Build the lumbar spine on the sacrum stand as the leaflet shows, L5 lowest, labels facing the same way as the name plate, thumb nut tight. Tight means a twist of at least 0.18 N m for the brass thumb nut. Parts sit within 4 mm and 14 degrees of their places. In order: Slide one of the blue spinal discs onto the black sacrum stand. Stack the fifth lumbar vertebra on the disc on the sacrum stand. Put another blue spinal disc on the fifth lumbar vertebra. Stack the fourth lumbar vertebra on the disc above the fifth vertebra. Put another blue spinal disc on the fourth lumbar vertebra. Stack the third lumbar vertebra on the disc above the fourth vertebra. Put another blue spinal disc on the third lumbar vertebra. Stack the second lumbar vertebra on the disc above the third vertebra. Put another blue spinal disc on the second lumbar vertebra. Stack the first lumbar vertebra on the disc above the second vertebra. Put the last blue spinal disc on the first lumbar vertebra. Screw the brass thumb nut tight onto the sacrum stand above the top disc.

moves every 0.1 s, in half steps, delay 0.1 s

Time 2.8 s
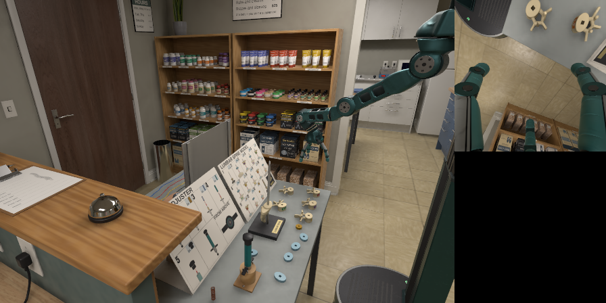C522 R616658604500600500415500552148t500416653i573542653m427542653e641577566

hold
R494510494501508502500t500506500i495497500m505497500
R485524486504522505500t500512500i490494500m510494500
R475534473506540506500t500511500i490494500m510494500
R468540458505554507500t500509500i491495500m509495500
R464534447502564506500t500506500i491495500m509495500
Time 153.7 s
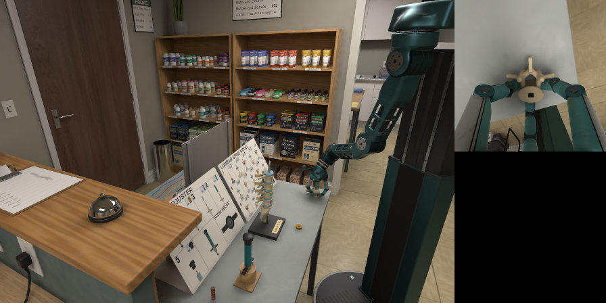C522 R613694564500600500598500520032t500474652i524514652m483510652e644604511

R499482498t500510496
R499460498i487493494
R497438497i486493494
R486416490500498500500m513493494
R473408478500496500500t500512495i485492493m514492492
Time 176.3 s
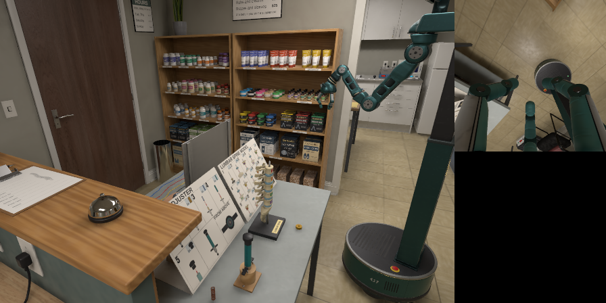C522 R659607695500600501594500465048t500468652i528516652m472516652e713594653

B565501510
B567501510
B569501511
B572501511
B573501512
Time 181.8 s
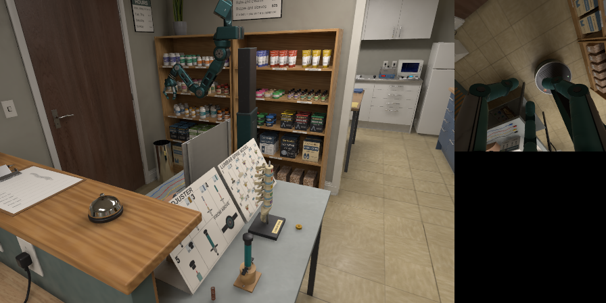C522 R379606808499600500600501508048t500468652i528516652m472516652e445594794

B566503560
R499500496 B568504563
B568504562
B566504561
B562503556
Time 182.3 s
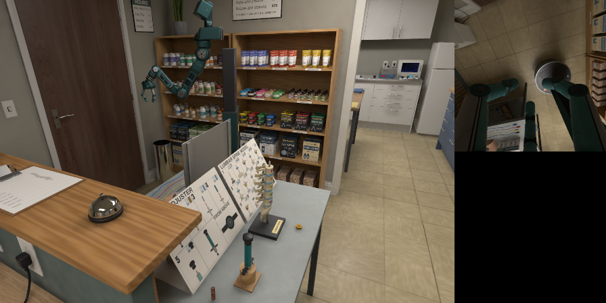C522 R337607785500600500595500531048t500468652i528516652m472516652e402594785

B556503550
B547502543
B537502533
R507498502 B525501522
B512501510
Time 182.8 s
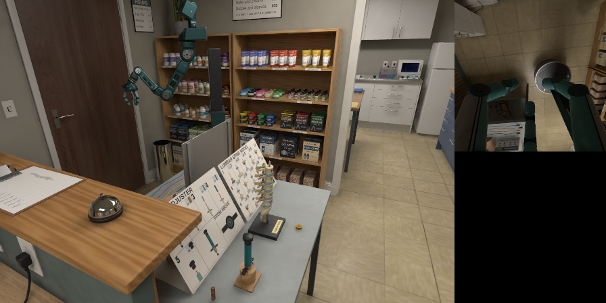C522 R314607766500600501590500545048t500468652i528516652m472516652e379594776

R508496506 B504501504
B504501505
R505496502 B509501510
B514501516
B518501520
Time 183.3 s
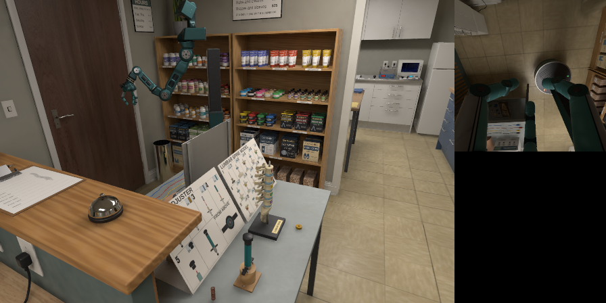C522 R312606762499600500588501547048t500468652i528516652m472516652e375594774

B523501524
R497502497 B528501527
B532501531
B535501536
B539502542
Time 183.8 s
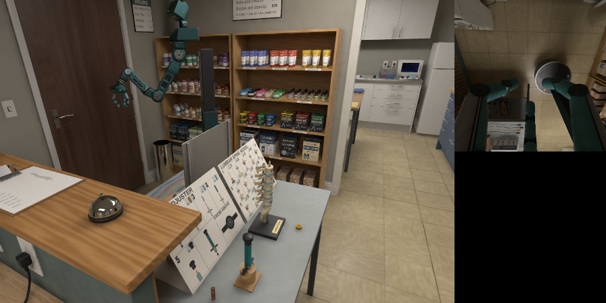C522 R300606745499600500582500557048t500468652i528516652m472516652e361594764

B543502547
R499502496 B547502550
B551503553
B555503559
B558504562
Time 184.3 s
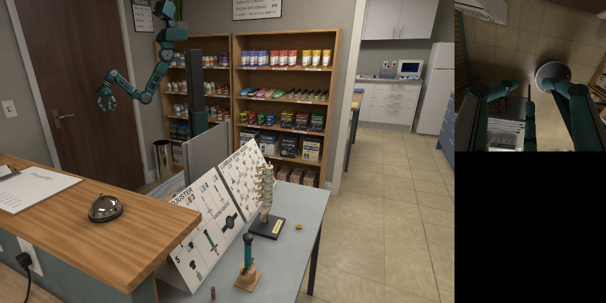C522 R286607718499600500572500570048t500468652i528516652m472516652e346594749

B560504565
B563504568
B566505571
B568505574
R501500496 B570505575
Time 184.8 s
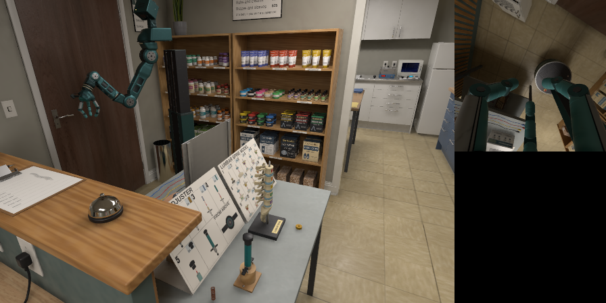C522 R273607669500600500550500587048t500468652i528516652m472516652e321594713

B573505577
B574506579
B575506581
B576506582
B577506582
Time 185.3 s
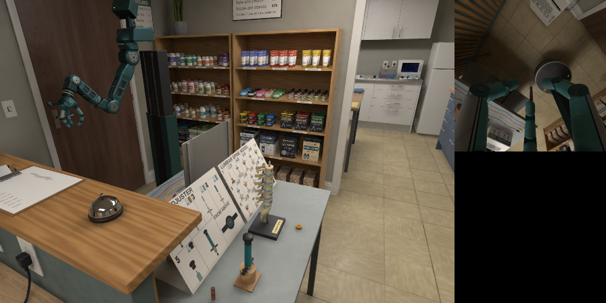C522 R275607616500600500522500597048t500468652i528516652m472516652e308594671

B579507584
B578507584
B579507584
B579506582
B579506582
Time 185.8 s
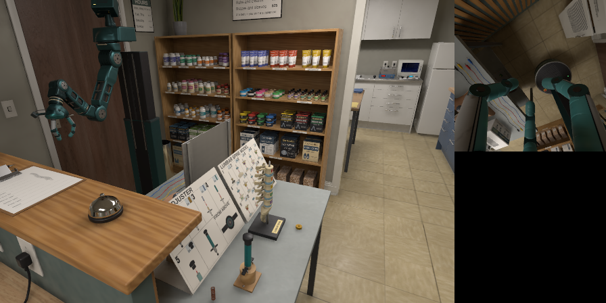C522 R294607562500600500491500600048t500468652i528516652m472516652e308594625

B577506582
B576506581
B576506580
B574506578
B572506576
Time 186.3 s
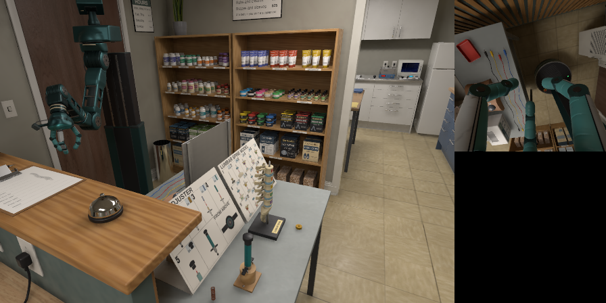C522 R328607518500600500461500592048t500468652i528516652m472516652e322594582

B570505573
B569505571
B565505568
B563504565
B560504561
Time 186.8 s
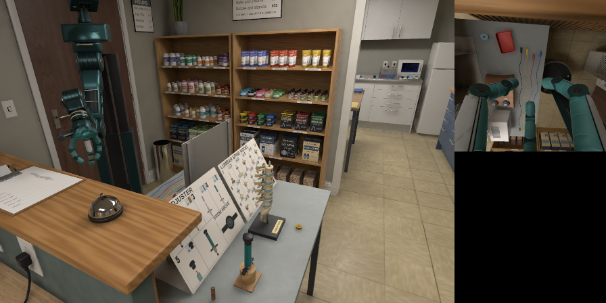C522 R367607489500600500438500578048t500468652i528516652m472516652e344594550

B558503558
B554503555
B551503551
R499498503 B547502549
R499498503 B544502543
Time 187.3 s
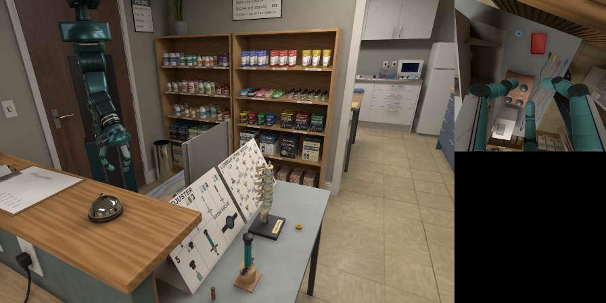C522 R403607474500600500423500564048t500468652i528516652m472516652e368594529

B540501540
B535501536
R498500501 B531501531
B527501527
B523500522
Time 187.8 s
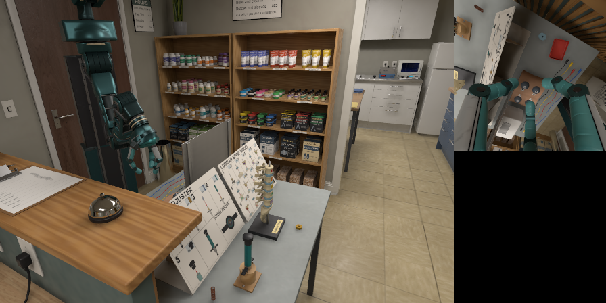C522 R426607469500600500415500553048t500468652i528516652m472516652e382594519

B519500517
R496498501 B514500514
B510500511
hold
hold
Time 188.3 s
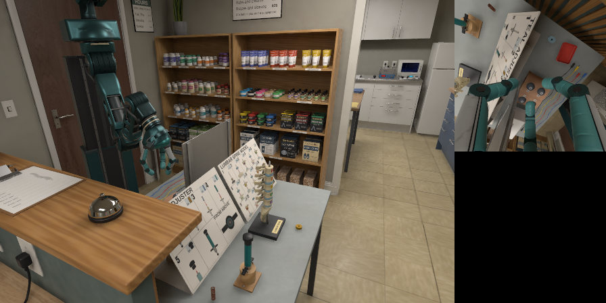C522 R436607467500600500413500549048t500468652i528516652m472516652e391594514

hold
hold
hold
hold
hold
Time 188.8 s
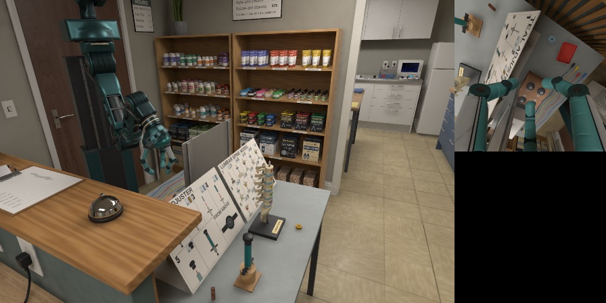C522 R435607467500600499413500549048t500468652i528516652m472516652e391594514

hold
hold
hold
R500510500e500510500
R500528500e500528500
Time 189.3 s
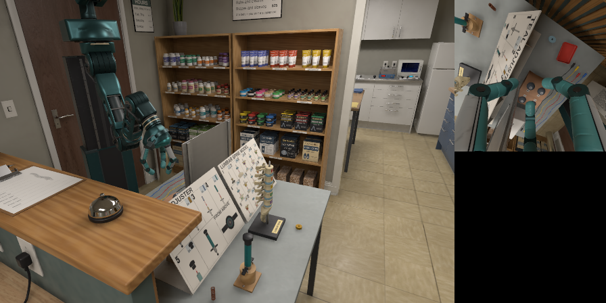C522 R436607467500600499413500549048t500468652i528516652m472516652e391595514

R500542500e500542500
R500546500e500546500
R500540500e501542497
R500530500e501532497
hold
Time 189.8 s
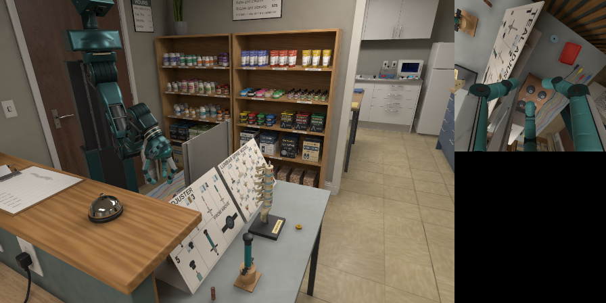C522 R435618467500600500413500549048t500468652i528516652m472516652e391605514

hold
hold
hold
hold
R482510509500506500500
R462524518499510498500
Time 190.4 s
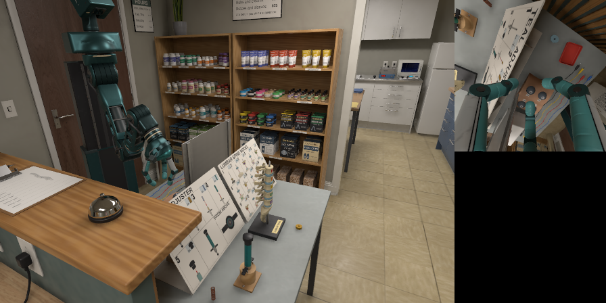C522 R435618467500600499413500549048t500468652i528516652m472516652e390606515

R443546525499516498500
R433564526499520498500
R434580524500524500500
R442590516501524502500
R451596505501522504500
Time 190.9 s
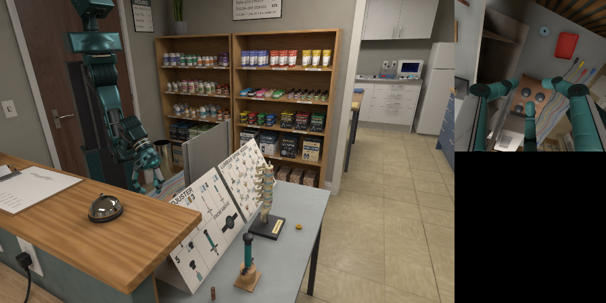C522 R422631473501600499421502561048t500468652i528516652m472516652e379614527

R455598493499520503500
R455596482498520501500
R456594471498520501500
R460590459497518499500
R465588449497518499500
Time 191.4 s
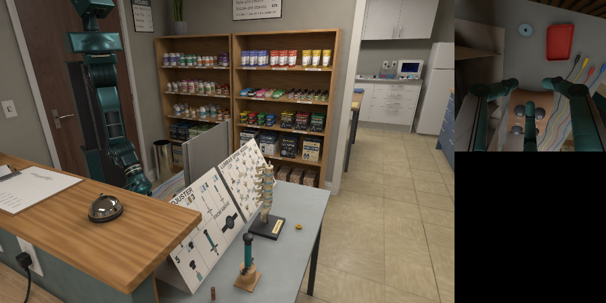C522 R410656470500600499434500575048t500468652i528516652m472516652e369618540

R470584439497516497500
R475580430495512498500
R484574425
R495568421
R508556427500496500500
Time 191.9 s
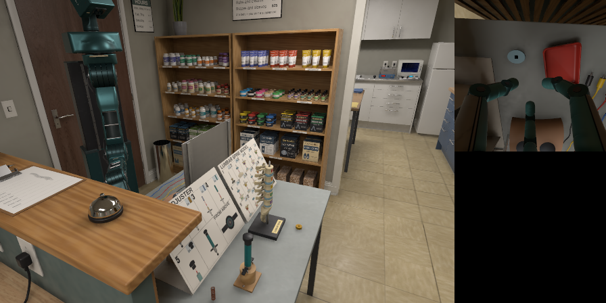C522 R402677455501600498443502582048t500468652i528516652m472516652e370617533

R516542439503492501500
R517524458503490501500
R512514474
R507506489
hold
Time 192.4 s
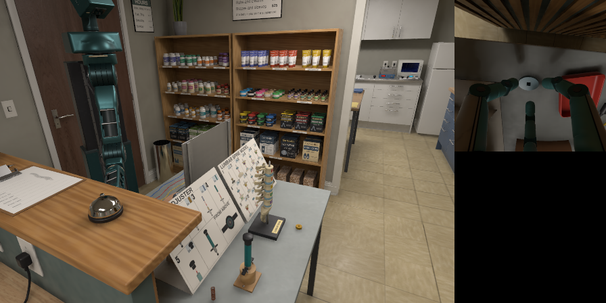C522 R405688441500600500439500579048t500468652i528516652m472516652e375610515

hold
hold
R502512499500498500500
R502524499
R501530502
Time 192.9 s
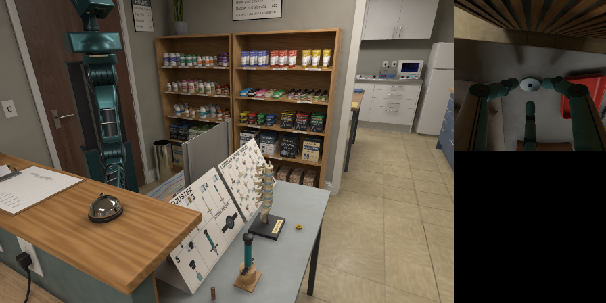C522 R405690441500600500439500579048t500468652i528516652m472516652e375610514

R500528500
R500524500
R500518500
hold
hold
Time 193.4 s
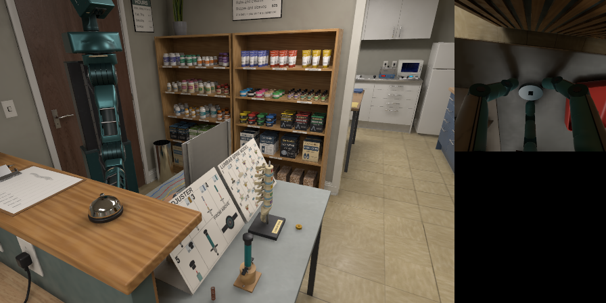C522 R405695441500600500439500579047t500468652i528516652m472516652e376608511

Rt500504500i496498500m503498500
hold
Rt500504500
Rt500504500i496498500m503498500
Rt500504500m503498500
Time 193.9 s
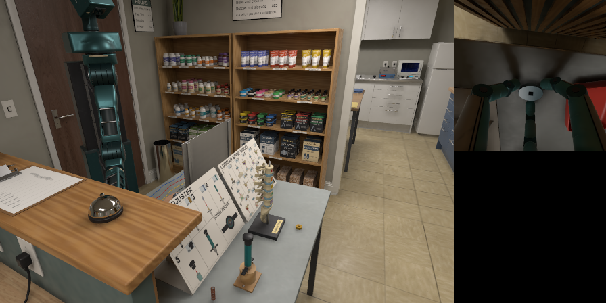C522 R405695441500600500439500579041t500472652i525514652m474515652e376608511

Rt500504500i497498500
Rt500504500i497498500m503498500
Rt500499500i497498500m499500500
Rt500502499i498499499m502499499
Rt500505498i494497498m507496498
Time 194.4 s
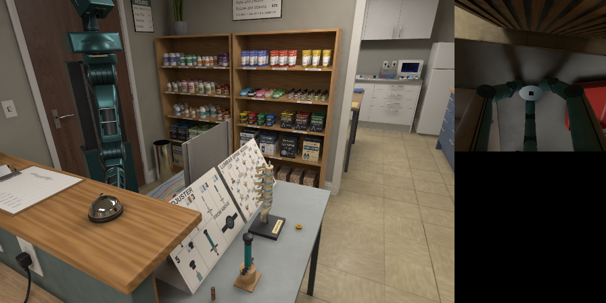C522 R405695441500600499439501579036t500476653i523513652m476514652e376608511

Rt500509497i490494496m511494496
Ri490494496
hold
hold
R499498503
R499488503
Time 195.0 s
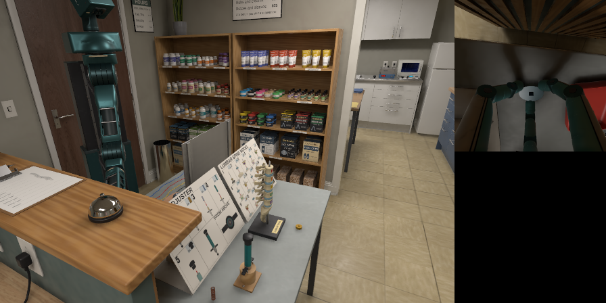C522 R405695441500600500439501579033t500478652i521512652m477514652e376608511

R498470505498504501500
R494452513496508501500
R490442542496514501500t500505498i492496497m509495497
R487438566497516499500t500506497i491496496m510495496
R498434577502510499500i491495496m511494496
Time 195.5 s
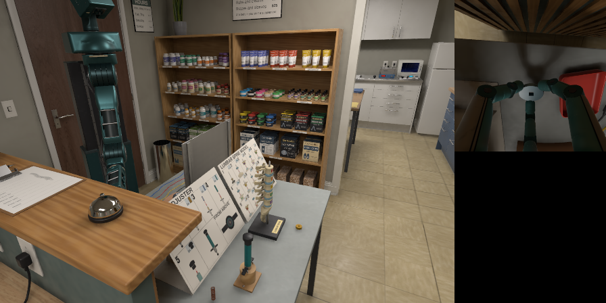C522 R404686444500600498443502582033t500478652i521512652m477514652e373613521

R513426572506500500500m511494496
R527422565506490500500m511494496
R533420558504484501500
R537416555503480501500
R537414550503478501500
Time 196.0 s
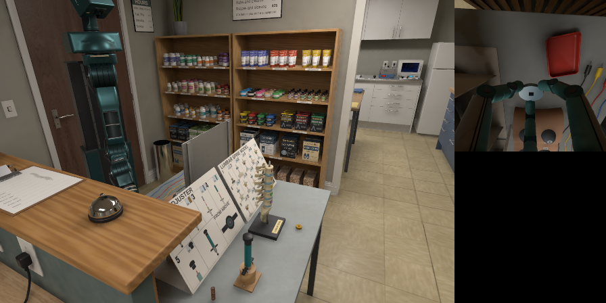C522 R408665464500600499440501580032t500478651i521512651m477513652e370618538

R537410544503478501500
R537408538503478501500
R536404530502476499500
R534402524502476499500
R533398520502476499500
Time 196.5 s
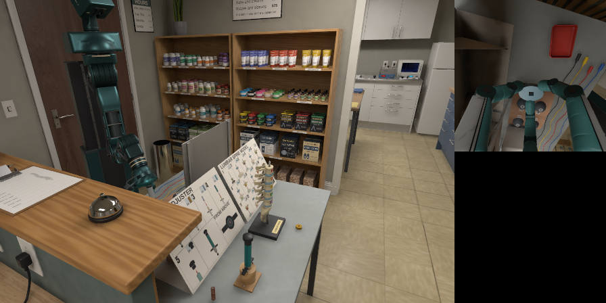C522 R417644473500600499427500569032t500478651i521512651m477513652e373617535

R530400519503478501500t500506498i490496496m511495496
R524412515501480502500i490496496m511495496
R521430512500484500500i490496496m511495496
R515452507502488499500i490496496m511495496
R508470504i490496496m511495496
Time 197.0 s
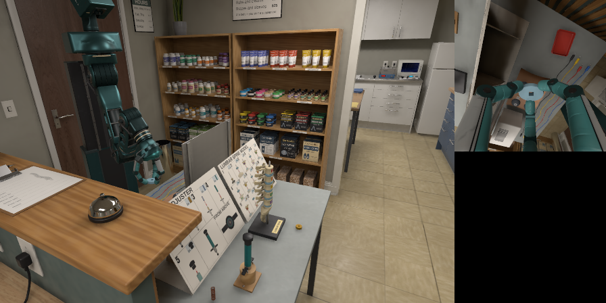C522 R424620478500600499416501554032t500477652i521512651m477513652e384611522

R503484501503496501500i490496497m511495496
Ri490496497m511495496
Ri490496496m511495496
Ri490496496m511495496
Ri490496496m511495496
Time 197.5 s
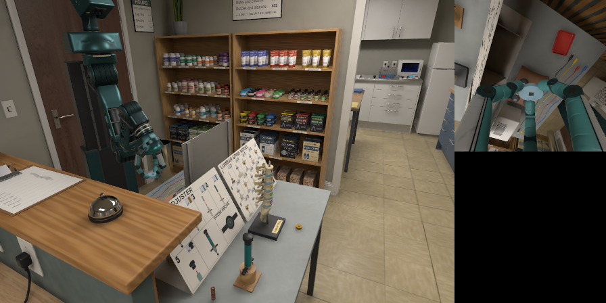C522 R424617478500600500414499552032t500477652i521512652m477513652e385610521

Ri490496496m512495496 B498500498
Ri490497496m512495496 B495500495
Ri490497496m512495496 B492500491
Ri490497496m512495496 B488500487
Ri490497496m512495495 B484500483
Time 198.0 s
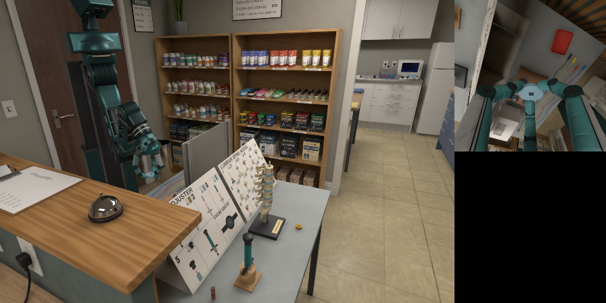C522 R421617479500600501416499553032t500477652i521512652m477513652e382610522

Ri490497496m512495495 B480500480
Ri490497496m512495495 B477501476
Ri490497496m512495496 B474501473
Ri490497496m512496496 B470501470
Ri490497496m512496495 B467501468
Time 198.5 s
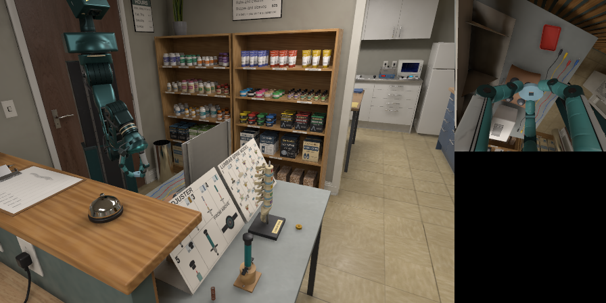C522 R406617483500600501421499561032t500477652i521512652m477513652e371610530

Ri490497496m512495495 B463501463
Ri490497496m512495495 B460502460
R498500501i490497496m512496496 B457502456
Ri489497496m512496495 B454502454
Ri489497496m512496495 B451502452
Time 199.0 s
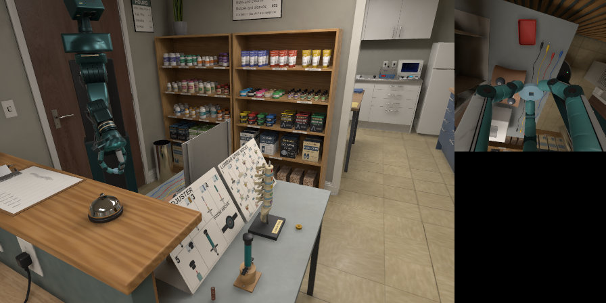C522 R383617492500600501429499571032t500477652i521512652m477513652e357610541

Ri489497496m512496495 B448503448
Ri489497496m512496496 B446503446
Ri489497496m512496496 B443503444
R501498502498502501500i489497496m512496496 B440503442
Ri489497496m512496495 B438504438
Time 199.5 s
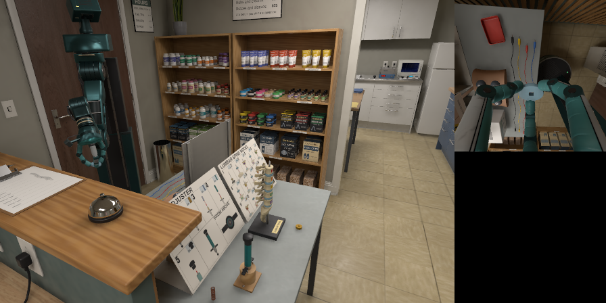C522 R353617510500600501444499583032t500477652i521512652m477513652e337610563

Ri489497496m512496495 B436504436
R501500502i489497496m512496495 B434504434
Ri489497495m512496495 B432504433
Ri489497496m512496496 B430505430
Ri489497496m512496496 B428505428
